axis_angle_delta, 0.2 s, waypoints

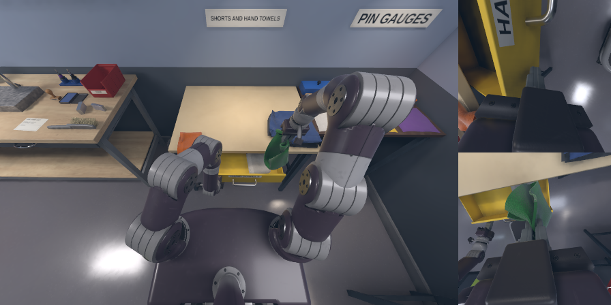R 459 -265 1034, 14 4 -99, 1 -100 -4, 10. L 389 62 711, 52 -12 -84, -82 18 -54, 0. Base. Head 0 56. Camera 11 -2 1593, 56 0 -83, 0 -100 0

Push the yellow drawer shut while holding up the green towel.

right position: 0.1 0.0 0.0; rotation: -0.98 0.17 0.02 0.4; gripper: 0.5
left position: 4.6 0.1 0.1; rotation: -0.16 -0.95 0.27 5.8; gripper: 0.0
base: 0.0 0.0 0.0
